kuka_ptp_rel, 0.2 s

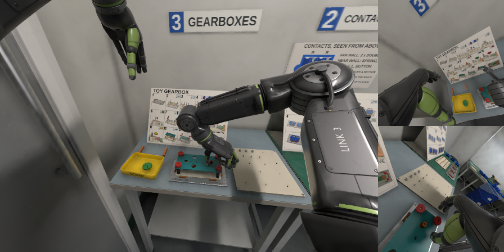R joints 131 36 -135 107 112 -105 171, 392 -298 71, -2 -2 -100, -49 -87 3, 60, tips 15 9 124, 24 83 125, 6 84 125, -10 40 66, -22 39 59. L joints 132 -10 -82 32 96 -92 27, 523 -82 390, -1 0 -100, -94 34 1, 96, tips 15 12 123, 21 -106 124, 4 -106 125, -13 -107 121, -28 -104 102. Torso joints 258. Base. Camera 105 -40 445, 79 -37 -50, -42 -91 0

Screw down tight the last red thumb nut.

R: PTP_REL {A1 4.29, A2 2.40, A3 1.38, A4 5.05, A5 -4.27, A6 -1.40, A7 -9.31}
R: GRIP(60.4)
L: PTP_REL {A1 0.05, A2 -0.07, A3 0.01, A4 -0.10, A5 0.01, A6 -0.03, A7 -0.03}
